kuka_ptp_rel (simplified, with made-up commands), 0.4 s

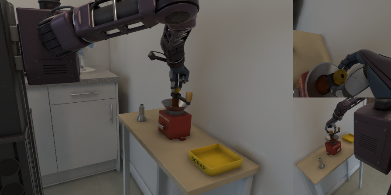R joints 114 48 -125 120 69 -38 45, 474 -98 195, 0 0 -100, 79 62 -1, 39, tips 12 13 104, 20 65 105, 5 65 105, -8 34 54, -18 34 48. Torso joints 702. Base. Camera 42 -771 386, 40 87 -28, 91 -41 1

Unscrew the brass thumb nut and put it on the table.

PTP_REL {A1 -1.13, A2 -0.06, A3 1.67, A4 1.04, A5 -3.53, A6 -3.48, A7 6.29}
GRIP(39.7)
SET_ring({ring_x 0.0, ring_y -1.0, ring_z 1.0})
SET_little({little_x 0.6, little_y -0.7, little_z 2.2})
